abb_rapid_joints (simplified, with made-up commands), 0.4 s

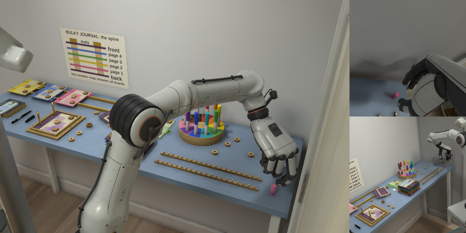R joints 0 18 85 -68 100 70, 623 -130 89, -1 1 -100, -8 -100 0, 38, tips 22 37 176, 33 96 178, 9 96 178, -14 57 94, -30 56 85. Torso joints 287. Base. Camera -168 -559 811, 56 65 -52, 75 -66 0
MoveAbsJ [-0.3,17.7,84.9,-67.7,100.3,70.3], v10, fine, tool0;
g_MoveTo 38.4;
Set_thumb [21.6,36.6,176.3];
Set_index [33.3,96.3,177.9];
Set_middle [8.5,96.2,177.7];
Set_ring [-14.0,57.2,93.8];
Set_little [-30.1,55.8,84.9];
Set_torso [287.0];
Set_base [0.0,0.0,0.0];

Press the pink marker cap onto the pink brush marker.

MoveAbsJ [-0.3,18.5,85.8,-67.5,98.4,72.4], v40, fine, tool0;
g_MoveTo 29.6;
Set_thumb [21.6,40.6,176.3];
Set_index [33.3,91.3,177.9];
Set_middle [8.5,91.2,177.7];
Set_ring [-14.1,57.2,94.0];
Set_little [-29.6,55.9,84.9];
